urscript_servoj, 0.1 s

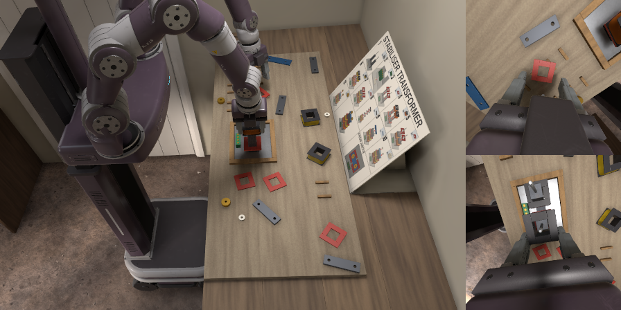R joints -15 24 27 106 29 22 77, 396 -55 145, 0 19 -98, 100 1 0, 56. L joints 12 21 48 92 40 16 -101, 420 223 87, 13 -16 -98, -78 -63 0, 68. Torso joints 819. Base. Camera 428 -837 1007, -8 62 -78, 100 1 -9
servoj([-0.2632, 0.4144, 0.4725, 1.8558, 0.5123, 0.3919, 1.3518]) # right
rq_move(104) # right
servoj([0.2054, 0.3701, 0.8456, 1.6071, 0.6960, 0.2850, -1.7651]) # left
rq_move(71) # left
set_torso([0.819])
set_base([0.000, 0.000, 0.0000])

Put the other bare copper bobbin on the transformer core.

servoj([-0.2613, 0.4321, 0.4775, 1.8384, 0.5238, 0.3984, 1.3314]) # right
rq_move(132) # right
servoj([0.2041, 0.4103, 0.8568, 1.5732, 0.7013, 0.2733, -1.7712]) # left
rq_move(70) # left
set_base([0.000, 0.000, -0.0005])
